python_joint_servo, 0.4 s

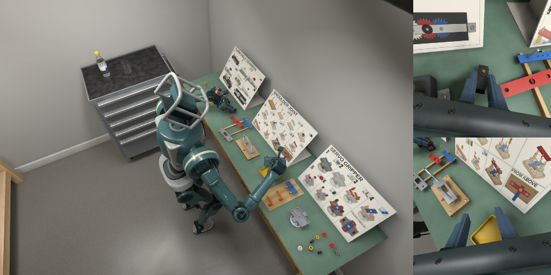R joints 19 46 -2 110 -98 84 -35, 468 -255 145, 35 62 -70, 87 -50 -1, 45. L joints 6 50 -14 113 -133 54 5, 500 288 43, 66 -27 -70, -38 -92 0, 19. Torso joints 423. Base. Camera -142 -837 1427, 21 56 -80, 90 -43 -6
right.servo_j([0.332, 0.804, -0.041, 1.919, -1.708, 1.472, -0.607])
right.gripper.move(0.045)
left.servo_j([0.105, 0.879, -0.246, 1.975, -2.318, 0.950, 0.095])
left.gripper.move(0.019)
torso.move(0.423)
base.move(0.000, 0.000, 0.000)

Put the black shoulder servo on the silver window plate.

left.servo_j([0.116, 0.892, -0.236, 2.001, -2.307, 0.979, 0.112])
left.gripper.move(0.000)
